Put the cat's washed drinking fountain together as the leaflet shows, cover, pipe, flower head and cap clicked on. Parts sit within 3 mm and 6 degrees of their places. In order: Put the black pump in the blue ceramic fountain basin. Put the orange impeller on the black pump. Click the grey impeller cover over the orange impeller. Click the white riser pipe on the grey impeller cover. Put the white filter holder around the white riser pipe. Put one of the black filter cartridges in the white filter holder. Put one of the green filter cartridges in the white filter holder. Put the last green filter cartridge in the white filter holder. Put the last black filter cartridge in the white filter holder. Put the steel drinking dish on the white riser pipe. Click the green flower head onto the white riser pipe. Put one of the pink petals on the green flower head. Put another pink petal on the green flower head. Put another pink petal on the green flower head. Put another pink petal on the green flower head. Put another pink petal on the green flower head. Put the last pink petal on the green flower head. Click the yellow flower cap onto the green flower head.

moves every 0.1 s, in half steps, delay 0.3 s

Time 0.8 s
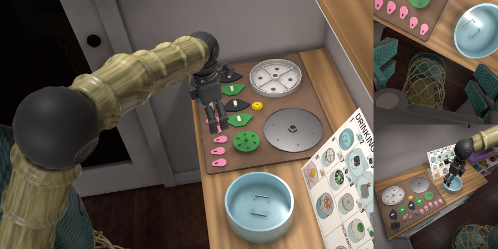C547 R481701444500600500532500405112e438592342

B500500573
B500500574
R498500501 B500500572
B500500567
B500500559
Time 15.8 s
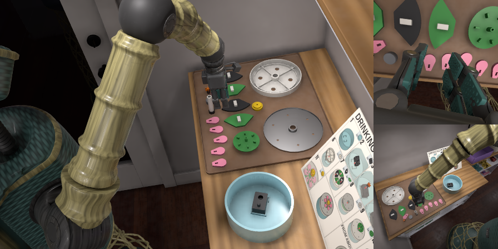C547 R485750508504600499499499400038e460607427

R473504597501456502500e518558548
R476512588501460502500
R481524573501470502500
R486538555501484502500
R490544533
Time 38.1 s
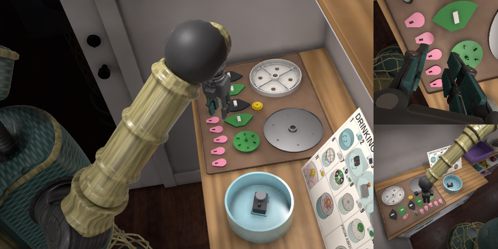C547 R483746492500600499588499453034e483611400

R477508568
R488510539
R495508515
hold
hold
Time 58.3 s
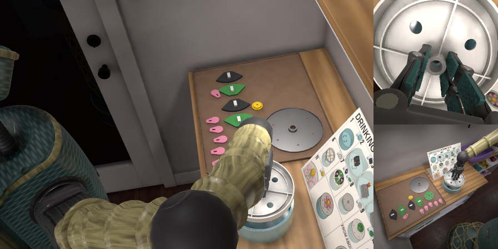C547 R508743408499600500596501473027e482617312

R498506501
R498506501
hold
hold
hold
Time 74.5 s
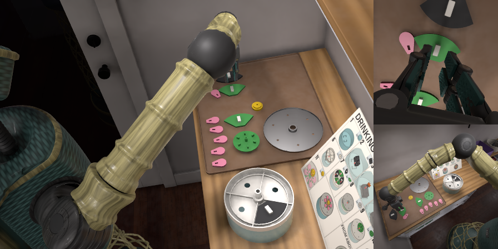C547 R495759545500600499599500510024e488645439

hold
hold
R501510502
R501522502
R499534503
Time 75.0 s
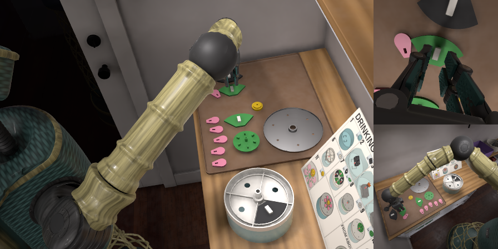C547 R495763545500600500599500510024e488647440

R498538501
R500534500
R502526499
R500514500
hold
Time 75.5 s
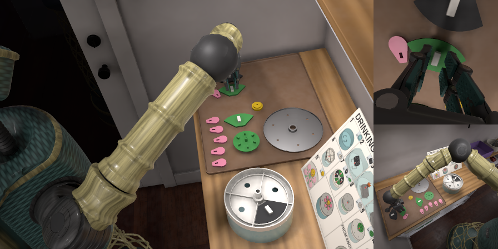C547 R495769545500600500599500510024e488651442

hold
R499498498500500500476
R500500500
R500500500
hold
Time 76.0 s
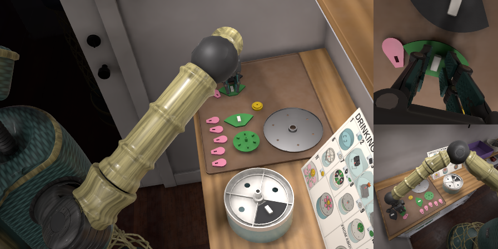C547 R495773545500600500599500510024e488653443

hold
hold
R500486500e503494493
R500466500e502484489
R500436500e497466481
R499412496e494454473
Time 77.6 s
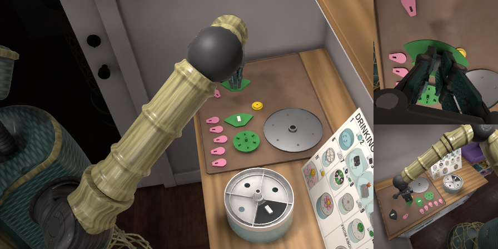C547 R500745519500600501600500493011e491627415

R519500394498532501500e496466426
R521500393498532501500e494468425
R521500393498534501500e491470425
R521498393498534501500e489470426
R519498394497534499500e488472427
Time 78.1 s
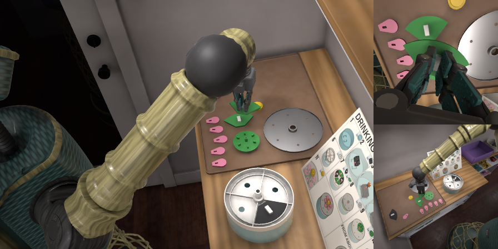C547 R506745490500600501594500465011e492617394

R519500394497534499500
R521500393498532501500
R522498395498530501500
R521500393497528499500e480482427
R521500393497528499500
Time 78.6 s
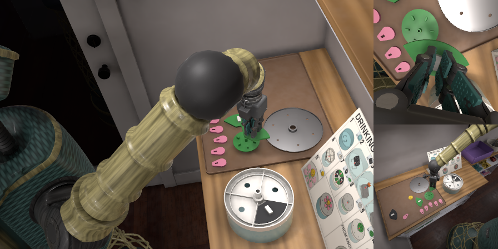C547 R511745461500600501578501437011e489609372

R521500393498526501500
R522500395498522501500e479492425
R519506409499518498500e483496437
R514514424497514499500
R510520450497508499500
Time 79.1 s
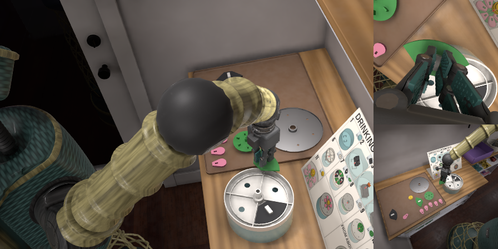C547 R516745432499600501558502419011e484605351

R507522474
R503516491
hold
hold
hold
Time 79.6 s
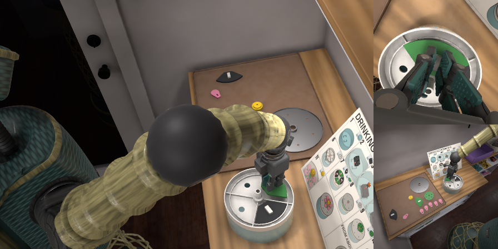C547 R520750414499600501549501413011e482605340

hold
R498504501
R496510501498500501500
R497514499
R500512500
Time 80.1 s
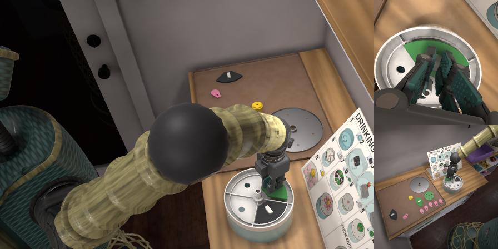C547 R520750414499600500549501413011e482605340

R500512500
R498510501
R498506501
hold
hold
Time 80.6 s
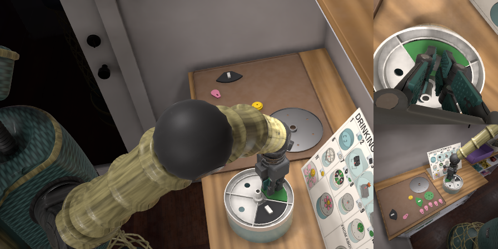C547 R519754414498600500549500413011e484606343

R500502500500500500510
hold
hold
R498498501
R498490501e499502491
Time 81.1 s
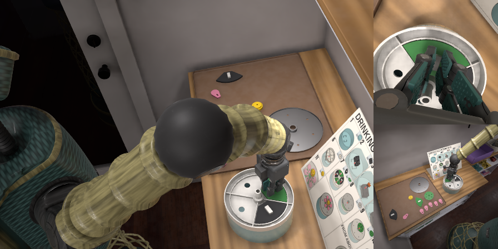C547 R519754414499600500549500413017e484606344

R498476504e493496483
R494464520e488490496
R490458550500502500500e487484523
R485464579500508500504e492484553
R482480600500512500500e499488582
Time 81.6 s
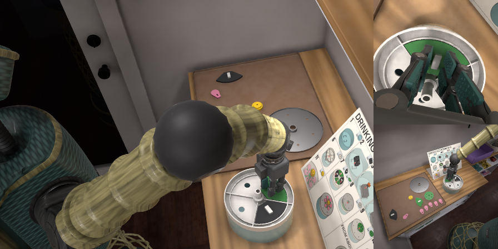C547 R519752414499600500549500413021e483606342

R481494609500514500506e502494597
R479500610500514500500e501498600
R479500607502516499500e499500597
R479500607502518499500
R479500610502518499504
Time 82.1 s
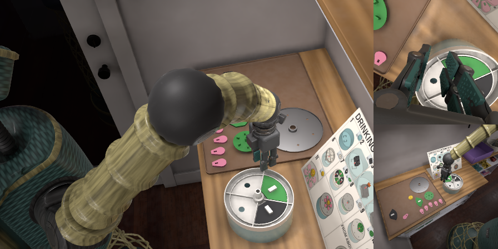C547 R516745435499600499542500409028e481602358

R481500609502518499500
R479500610503518501500e491512588
R481500609503516501500e492518582
R482502608502516499504e487518585
R481502606502516499500
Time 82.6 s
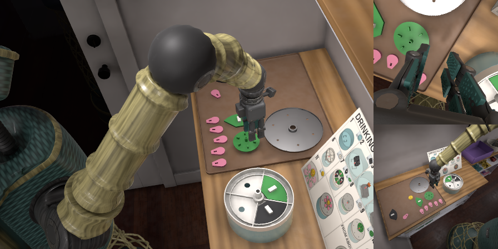C547 R510745464500600499527499404032e478602386

R480510600500512500500
R485528582500510500500
R489548560
R494566538e512542552
R497568521502500499503e515540538
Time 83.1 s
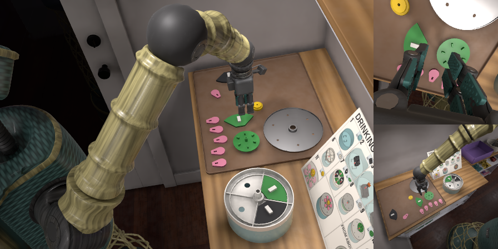C547 R505746493500600499513499401036e475608410

R502552506
R500530500
hold
hold
R500500500
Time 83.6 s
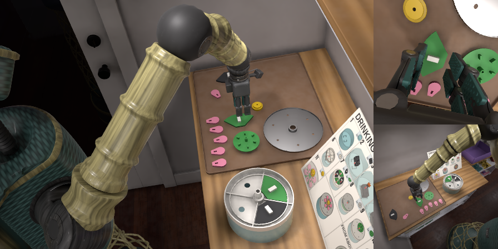C547 R503761503500600499510499401039e476618424

hold
hold
hold
R498508501
R499520503
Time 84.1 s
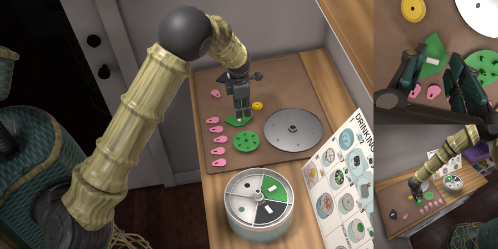C547 R503763503500600500510500401039e477618424

R499534503
R498540501501500502500
R498534501
R500524500
R499514498
hold
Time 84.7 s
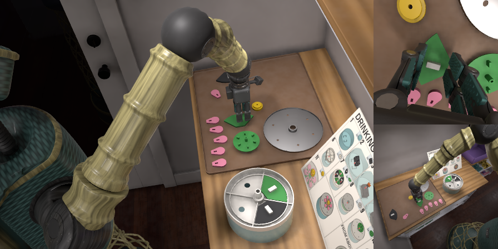C547 R503769504500600500510500401039e478622428

hold
R500498500500500500461
hold
hold
hold
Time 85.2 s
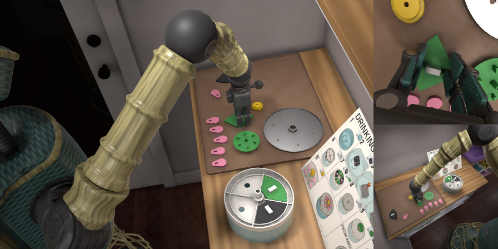C547 R503773504500600500510500401039e479624429

hold
hold
R500486500
R500466500
R499436498e490466471
R497414499e485454459
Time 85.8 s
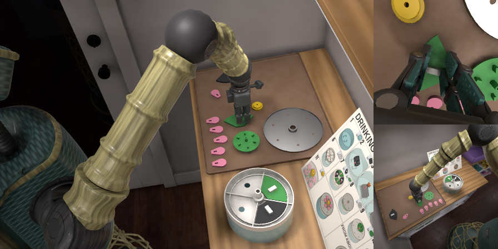C547 R503773504499600500510500401025e479624429

R497398499e479450454
R499396496e479450449
R498404475500494500500e485450438
R496416450500486500500e492452422
R494444422500468500500e506462407
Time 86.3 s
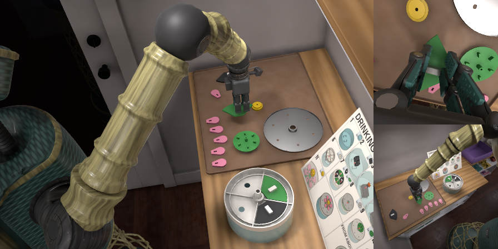C547 R503755503500600500510501401025e475614421

R494472403498452501500e523476396
R494492396498442501500e531486391
R493500392498436501500e535496386
R492500393499432498500e536504383
R491500391497428499500
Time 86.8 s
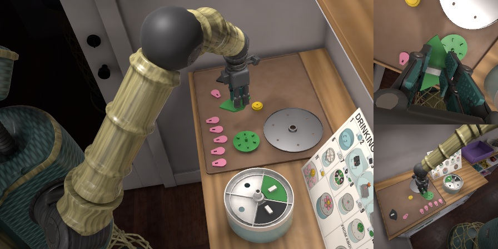C547 R502736488500600501532501405025e475603398

R491500391498424501500
R493502392498422501500
R493502392497424499500e528534369
R492500393497424499500e522542363
R492500393497426499500e514546361
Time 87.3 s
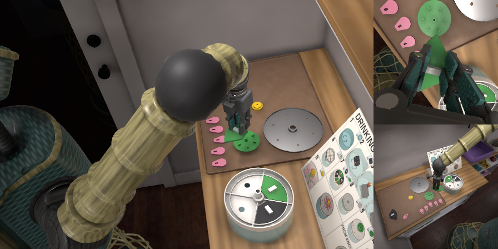C547 R500736458500600501583501445025e484604364

R492500390497430499500
R492502393498436501500
R490506394498440501500
R493516409497452499500e493562387
R495528427497464499500
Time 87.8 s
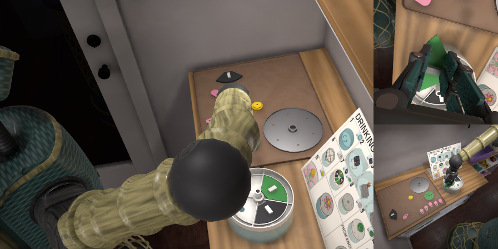C547 R498736429500600500599500511025e488615327

R497544449497480499500
R497554466497492499500
R498548482e513516501
R499536496e514512507
R500520500e510506508
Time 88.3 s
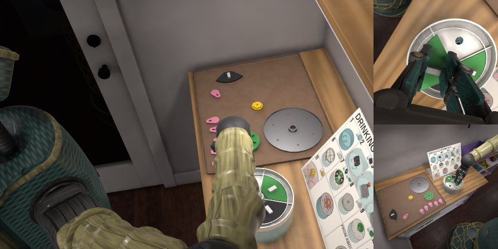C547 R496742407500600500587500549025e487631299

Re504502502
hold
hold
hold
hold
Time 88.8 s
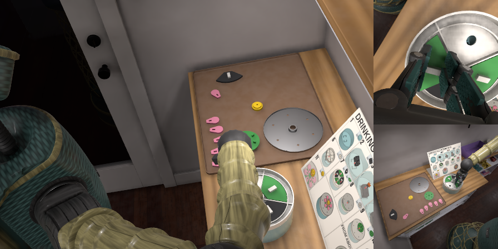C547 R496750404500600499587501550025e490634300

hold
R498498501
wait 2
R499506503
R501512504
R501514504
R499514503
R498512501
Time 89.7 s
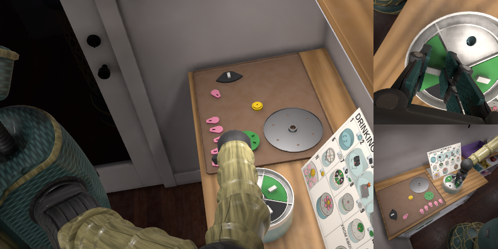C547 R496751405500600499587501550025e490634300

R500510500
R500506500
hold
R498500501
hold
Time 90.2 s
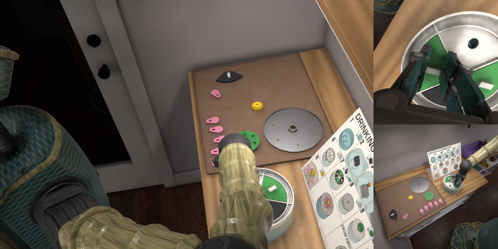C547 R496754405500600499587501550025e492634303

R498500501500502500510
hold
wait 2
R500496500
R500484500e493502490
R499466503e488496486
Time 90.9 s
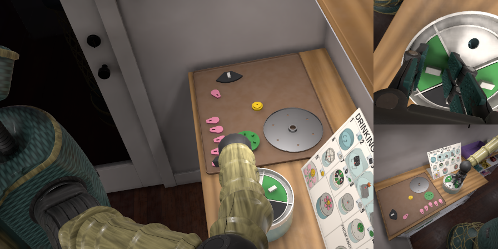C547 R496754405500600499587501549035e492634303

R497440514e481480493
R498420533e479466509
R497432562500502500500e494454549
R497454590500504500500e510446592
R498480606500506500500e522450620
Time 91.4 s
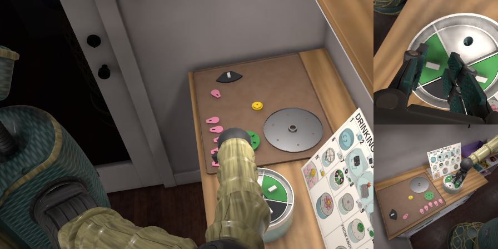C547 R496747406500600499587500549035e489632301

R498494614500506500497e525460629
R497500615501508502500e524468630
R497502615503508501500e518476625
R496502613503508501500e513482621
R496502613503510501500e509490616
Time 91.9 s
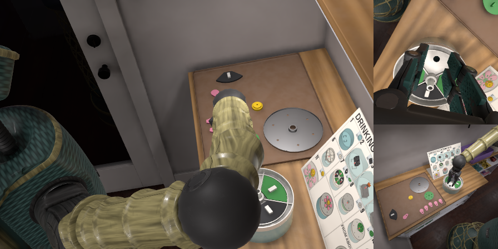C547 R496736429501600498589500545031e491619326

R498502614503510501500e506496614
R498502614502510499497e503500613
R497502615502510499497
R497502615503510501500
R498502614503510501500
